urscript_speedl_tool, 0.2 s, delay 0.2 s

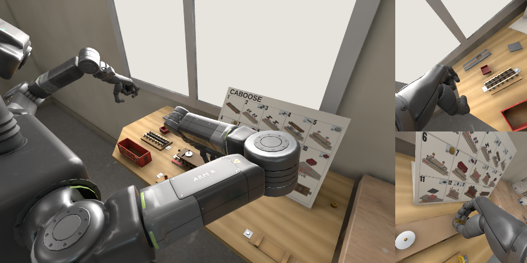R 36 510 541, 0 100 0, 99 0 13, 9, tips 16 34 124, 24 57 125, 6 59 125, -10 43 56, -22 42 51. L -320 389 826, 0 100 0, -65 0 -76, 23, tips 17 -20 106, 17 -74 107, 6 -44 74, -10 -40 66, -21 -39 59. Base. Camera 586, -2 56 82, 100 3 0

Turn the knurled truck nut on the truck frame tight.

speedl(in_tool([-0.002, 0.001, 0.000, -0.02, 0.00, 0.14]), a=5) # right
rq_move(221) # right
set_thumb([-0.001, -0.015, 0.001]) # right
set_index([0.001, 0.013, 0.002]) # right
set_middle([0.001, 0.012, 0.002]) # right
set_ring([0.000, 0.000, 0.000]) # right
set_little([0.000, 0.000, 0.000]) # right
speedl(in_tool([0.002, 0.001, -0.001, 0.00, 0.00, 0.00]), a=5) # left
rq_move(192) # left
set_thumb([0.000, 0.000, 0.000]) # left
set_index([0.000, 0.000, 0.000]) # left
set_middle([0.000, 0.000, 0.000]) # left
set_ring([0.000, 0.000, 0.000]) # left
set_little([0.000, 0.000, 0.000]) # left
set_base([0.000, 0.000, 0.00])
